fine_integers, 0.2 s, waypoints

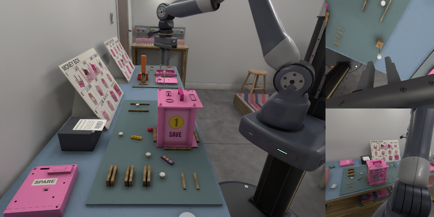R 263 -506 227, 0 0 -100, 24 -97 0, 24. Base. Camera 797 305 443, -49 -75 -44, -84 53 4
26287,-50646,22736,-31174,-3718,51,2418,0,0,0

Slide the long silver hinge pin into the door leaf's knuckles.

26265,-50615,21185,-31170,-3716,51,2418,-5,-4,-1
